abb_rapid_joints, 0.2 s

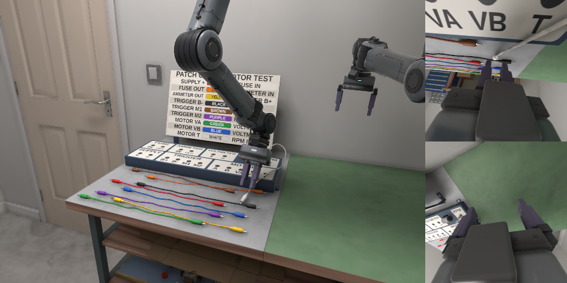R joints -2 4 -31 107 13 -103 18, 369 -78 1121, 0 2 -100, 1 -100 -2, 94. L joints -38 1 -11 91 -10 -85 23, 7 160 917, -53 -2 -85, 4 -100 0, 22. Torso joints 772. Base. Camera -732 -156 1353, 80 49 -34, 52 -85 1
T_ROB_R: MoveAbsJ [-2.2,3.6,-30.5,107.5,12.6,-103.2,17.7], vmax, fine, tool0;
T_ROB_R: g_MoveTo 94.0;
T_ROB_L: MoveAbsJ [-38.0,1.0,-11.1,91.4,-10.5,-85.3,23.4], vmax, fine, tool0;
T_ROB_L: g_MoveTo 22.5;
Set_torso [771.6];
Set_base [0.0,0.0,0.0];

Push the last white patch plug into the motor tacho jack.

T_ROB_R: MoveAbsJ [-2.2,3.5,-30.6,107.5,12.6,-103.2,17.7], vmax, fine, tool0;
T_ROB_L: MoveAbsJ [-38.5,5.5,-16.8,90.5,-9.3,-80.2,24.7], vmax, fine, tool0;
Set_base [0.0,0.1,0.0];
